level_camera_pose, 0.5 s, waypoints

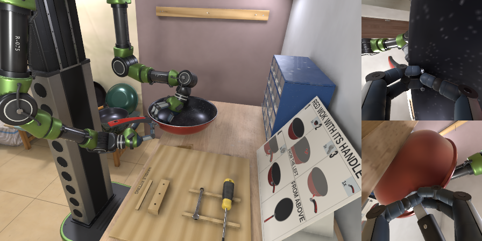R -115 498 871, 73 -40 56, -68 -54 50, 0, tips 0 -8 130, 12 2 129, -12 8 130. L -106 490 867, -76 41 -50, 39 91 15, 0, tips 0 6 127, 12 -10 131, -12 -4 128. Base. Camera 1439, 1 49 87, 100 -2 0
R471624468573460556432446550000t500500500i500500500m500500500 L474622467424541450539591515000t500500500i500500500m500500500 B500500500

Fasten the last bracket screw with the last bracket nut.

R471624468573460555433446550000t500507496i500499499m500491494 L473622467428543446569552449000t500495498i500507496m500501499
